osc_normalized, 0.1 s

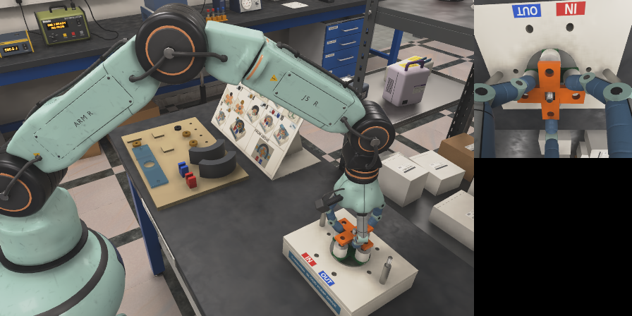R 431 -442 121, 4 -4 -100, 75 66 0, 57, tips 0 -32 145, 26 11 144, -43 22 147. Base. Camera -112 -650 691, 58 58 -58, 70 -72 -3

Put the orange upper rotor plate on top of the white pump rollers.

[-0.003, 0.000, -0.004, 0.000, 0.000, 0.021, 0.42, 0.000, 0.000, 0.000, 0.000, 0.000, 0.000, 0.000, 0.000, 0.000, 0.000, 0.000, 0.000]
